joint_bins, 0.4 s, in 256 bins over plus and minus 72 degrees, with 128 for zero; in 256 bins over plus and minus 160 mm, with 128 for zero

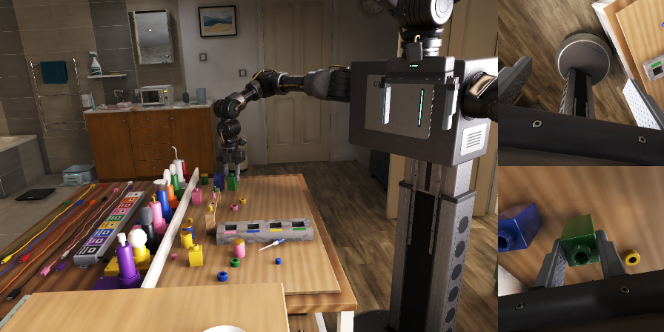R joints 104 84 -123 101 -71 -2 -111, 356 -595 84, 0 0 -100, -62 79 0, 35. L joints 153 31 -118 127 -65 46 -164, 380 219 433, 0 0 -100, 23 -97 0, 110. Torso joints 764. Base. Camera 1038 647 580, -50 -81 -30, -84 54 -5

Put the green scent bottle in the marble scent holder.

127 119 135 154 123 124 155 0 128 128 128 128 128 128 128 255 128 128 128 128
